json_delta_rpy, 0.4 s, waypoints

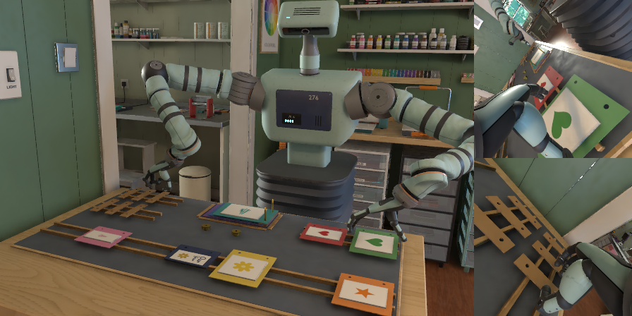R 369 -407 821, 0 -4 -100, 2 -100 4, 25, tips 13 14 91, 13 65 91, 5 37 62. L 420 285 817, 8 -3 -100, -1 100 -3, 81, tips 13 25 94, 18 -104 95, 3 -105 96. Base. Camera 1476 342 1267, -89 -38 -24, -39 92 2

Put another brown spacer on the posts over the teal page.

{"right": {"position": {"x": -0.6, "y": 0.4, "z": -8.2}, "rotation": {"roll": 0.1, "pitch": -0.1, "yaw": 0.0}, "grip": 0.28, "thumb": {"thumb_x": 0.2, "thumb_y": 1.4, "thumb_z": 0.3}, "index": {"index_x": 0.0, "index_y": -2.9, "index_z": 0.1}, "middle": {"middle_x": 0.0, "middle_y": -1.0, "middle_z": -0.2}}, "left": {"position": {"x": -0.3, "y": 0.0, "z": 0.0}, "rotation": {"roll": 0.0, "pitch": -0.1, "yaw": 0.0}, "thumb": {"thumb_x": -0.2, "thumb_y": 0.1, "thumb_z": -0.1}, "middle": {"middle_x": 0.0, "middle_y": -0.2, "middle_z": -0.1}}, "base": {"forward": 0.1, "left": -0.1, "turn_left": 0.0}}
